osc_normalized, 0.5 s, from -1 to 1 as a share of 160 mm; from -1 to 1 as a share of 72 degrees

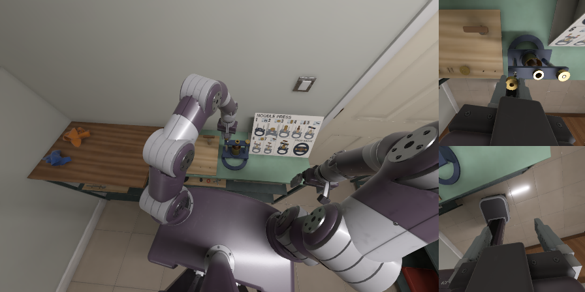R 258 -294 331, 0 0 -100, 0 -100 0, 94. L 476 84 262, -1 1 -100, -2 -100 0, 25. Camera 9 14 936, 51 12 -85, 23 -97 0

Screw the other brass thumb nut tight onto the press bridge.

[-0.003, 0.000, 0.001, 0.000, 0.000, 0.000, -1.00, 0.016, -0.033, -0.020, -0.001, -0.001, 0.022, 0.67]
